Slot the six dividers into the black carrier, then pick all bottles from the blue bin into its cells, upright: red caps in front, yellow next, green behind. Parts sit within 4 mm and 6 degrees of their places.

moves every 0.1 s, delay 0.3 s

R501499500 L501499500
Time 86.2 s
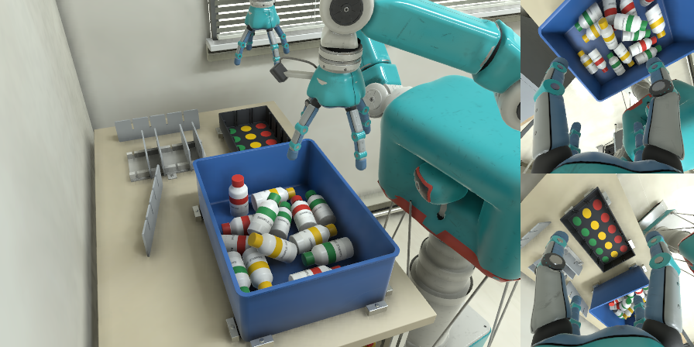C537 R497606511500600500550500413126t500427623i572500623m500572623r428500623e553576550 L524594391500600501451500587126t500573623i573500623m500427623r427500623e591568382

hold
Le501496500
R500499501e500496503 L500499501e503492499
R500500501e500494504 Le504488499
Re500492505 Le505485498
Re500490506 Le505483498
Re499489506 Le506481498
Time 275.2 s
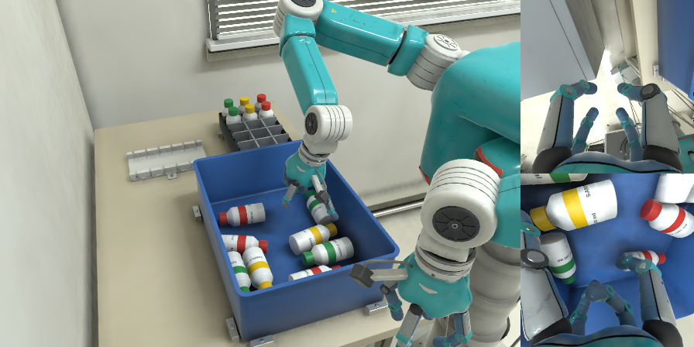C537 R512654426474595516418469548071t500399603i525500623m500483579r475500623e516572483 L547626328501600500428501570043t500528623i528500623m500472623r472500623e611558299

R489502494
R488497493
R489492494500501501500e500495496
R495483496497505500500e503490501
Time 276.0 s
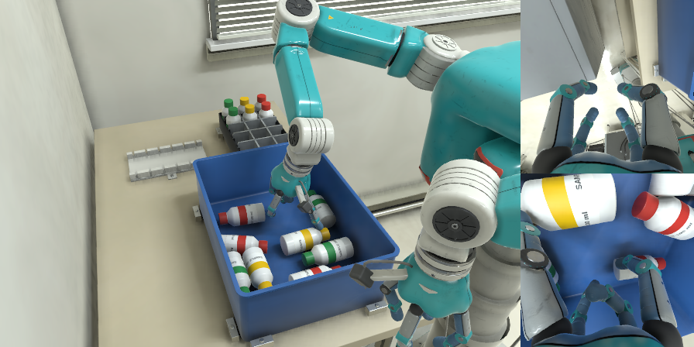C537 R505658425474595515419470551071t500399603i525500623m500483579r475500623e515575482 L547626328501600501428501570043t500528623i528500623m500472623r472500623e611558299

R512498497487533495500
R512499497488532494500
R512499498489532493500e503500511
R512498497489533492500
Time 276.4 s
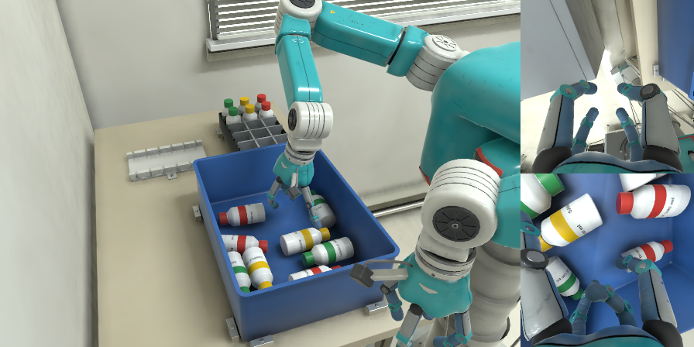C537 R509654424482598507445484582071t500399603i525500623m500483579r475500623e517574487 L547625328501600500428501570043t500528623i528500623m500472623r472500623e611558299

R512498497490533492500
R511499498491533491500
R511499498492533489500
R512498497493533488500
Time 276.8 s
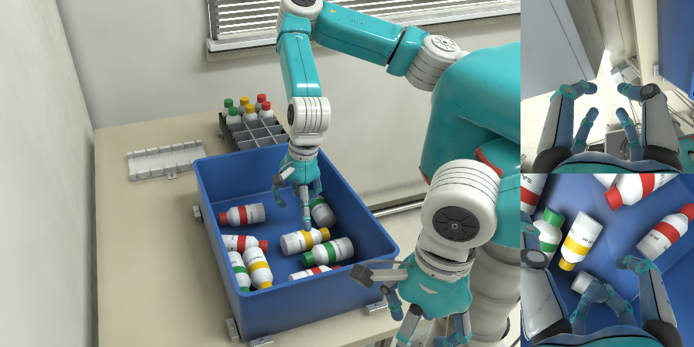C537 R514654422492600496489503599071t500399603i525500623m500483579r475500623e518575492 L547626328501600501428501570043t500528623i528500623m500472623r472500623e611558299

R512498497494532488500e503501508
R512499498495532487500e503501508
R512499498495532486500e504501509
R511499498496530486500
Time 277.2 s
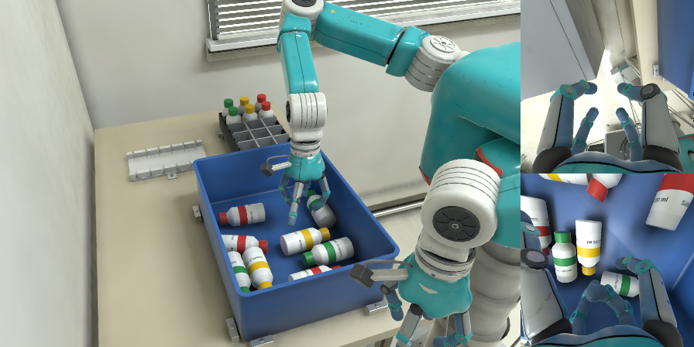C537 R519654421503599485539513591071t500399603i525500623m500483579r475500623e519576497 L547626328501600500428501570043t500528623i528500623m500472623r472500623e611558299

R509498498497526488500
R507498498499518491500
R504499499499510495500
R502499500499504497500
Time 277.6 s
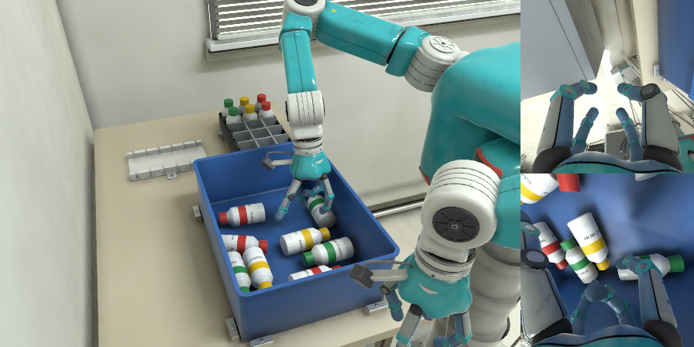C537 R524654419513596474578507562071t500399603i525500623m500483579r475500623e521577501 L547626328501600500428501570043t500528623i528500623m500472623r472500623e611558299

R501499501500502499500
R501499500
hold
hold
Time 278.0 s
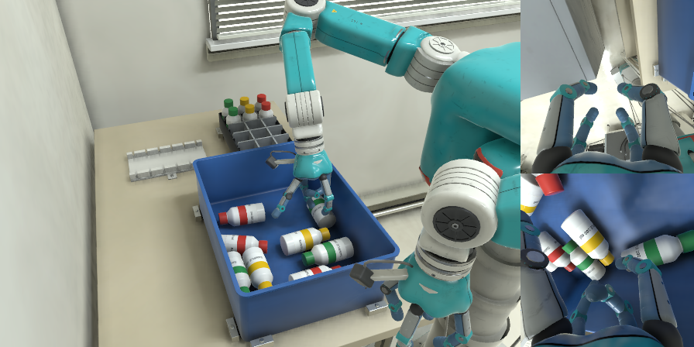C537 R526654419516594470588500547071t500398603i525500623m500483579r475500623e521577502 L547625328501600500428501570043t500528623i528500623m500472623r472500623e611558299

hold
R503508497500499500500t500498498
R506518492500498500500
R507524490500498500500t500499499
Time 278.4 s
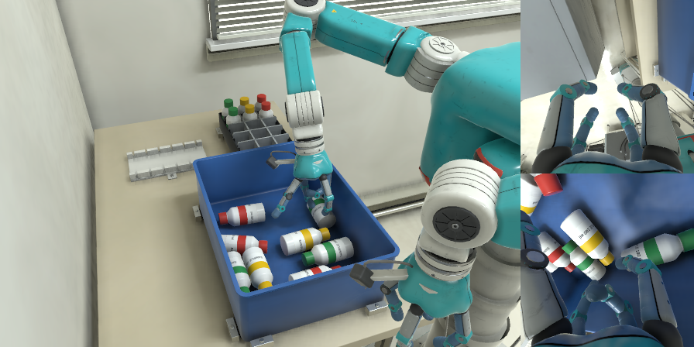C537 R526654419516594470589499546071t500398603i525500623m500483579r475500623e521577502 L547626328501600500428501570043t500528623i528500623m500472623r472500623e611558299

R506524490500498500500t500501501
R505521493
R504515495
R503507498t500499500
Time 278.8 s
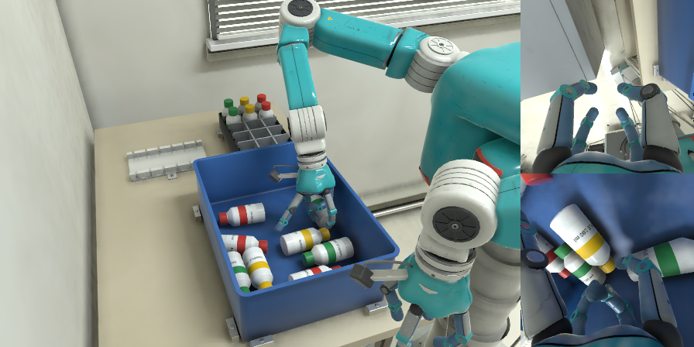C537 R528663415517594471588499548073t500397601i525500623m500483579r475500623e518581498 L547626328501600500428501570043t500528623i528500623m500472623r472500623e611558299

Rt500499499
R501499501t500499499
Rt500500499
Rt500501501
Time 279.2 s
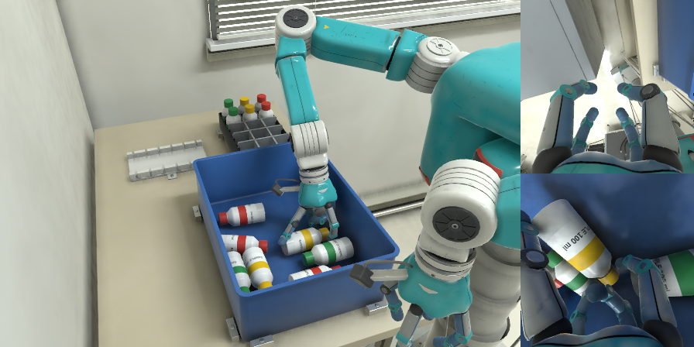C537 R529668413517594471587499549071t500399604i525500623m500483579r475500623e516585494 L547626328501600500428501570043t500528623i528500623m500472623r472500623e611558299

R501499500t500501500
Rt500497497i495500501r505500501
hold
Ri495500501r505500501
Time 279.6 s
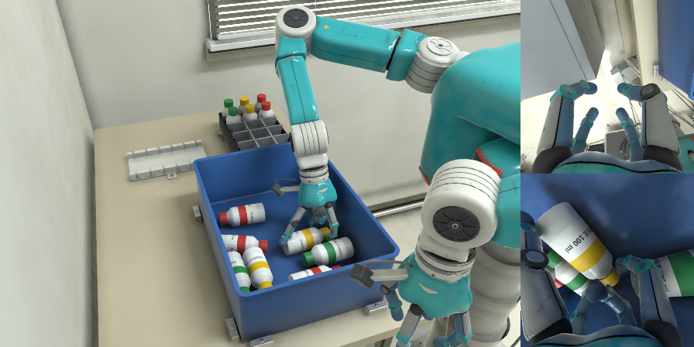C537 R529668413517594471587500549070t500400604i525500623m500483579r475500623e516585494 L547626328501600500428501570043t500528623i528500623m500472623r472500623e611558299

Rt500499499i495500501r505500501
Ri495500500r505500500
Ri494500500r505500501
Ri494500500
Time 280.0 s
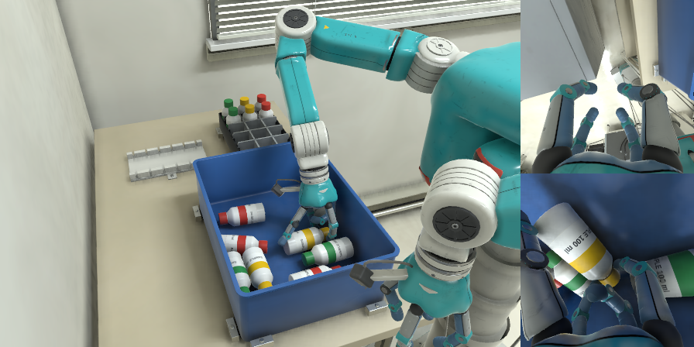C537 R529669413517594471587499549072t500397602i520500624m500483579r479500624e516585494 L547626328501600500428501570043t500528623i528500623m500472623r472500623e611558299

Rr505500501
Ri493500498r507500499
Ri493500498r508500498
hold
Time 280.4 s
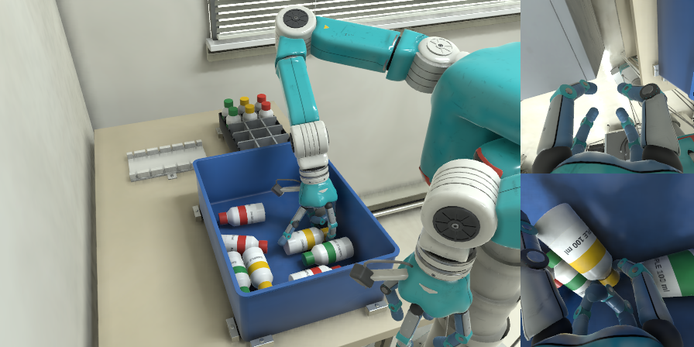C537 R529668413517594471587499549072t500397602i518500626m500483579r480500626e516585494 L547625328501600500428501570043t500528623i528500623m500472623r472500623e611558299

hold
R499489501500503500500
R498479501501506501500
R497473500504507502500e503482499
